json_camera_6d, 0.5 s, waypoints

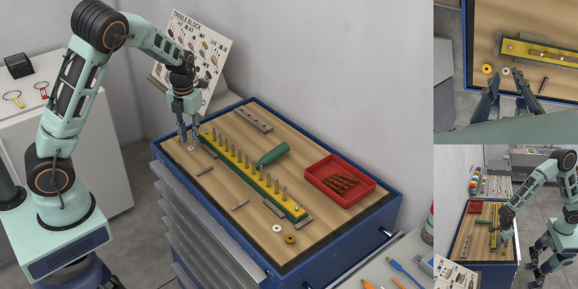R -88 -21 1385, 6 78 62, 87 26 -42, 34. Base. Camera 905, -6 -78 -63
{"arm": {"position": [-0.088, -0.021, 1.385], "rotation": [0.489, -0.570, 0.660, 0.870, 0.264, -0.417], "gripper": 0.034}, "base": [0.000, 0.000, 0.000]}

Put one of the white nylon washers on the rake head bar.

{"arm": {"position": [-0.087, -0.002, 1.401], "rotation": [0.488, -0.572, 0.659, 0.870, 0.264, -0.416], "gripper": 0.034}, "base": [0.000, 0.000, 0.000]}
